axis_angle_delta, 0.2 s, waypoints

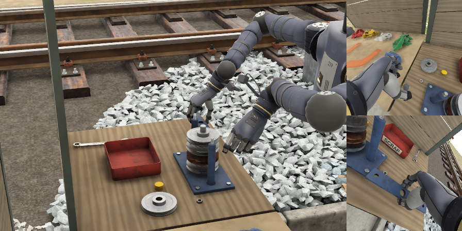R 488 -274 66, -1 0 -100, 98 19 -1, 32, tips 16 24 124, 23 71 126, 7 71 125, -10 43 56, -22 42 51. L 462 195 202, 36 -25 -90, -56 -83 0, 29, tips 16 -16 107, 16 -77 108, 6 -43 74, -10 -40 66, -21 -39 59. Base. Camera 715 1505 929, -6 -90 -42, -100 7 -1

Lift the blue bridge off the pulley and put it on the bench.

right position: -0.3 -1.5 -3.2; rotation: -0.21 -0.76 -0.62 0.1; gripper: 1.7; thumb: 0.2 2.8 -0.9; index: -0.2 -1.6 -0.4; middle: -0.1 -1.3 -0.5; ring: 0.0 0.0 0.0; little: 0.0 0.0 0.0
left position: 0.0 0.1 0.0; thumb: -0.1 0.0 0.0; index: 0.0 0.0 0.0; middle: 0.0 0.0 0.0; ring: 0.0 0.0 0.0; little: -0.1 0.0 0.0
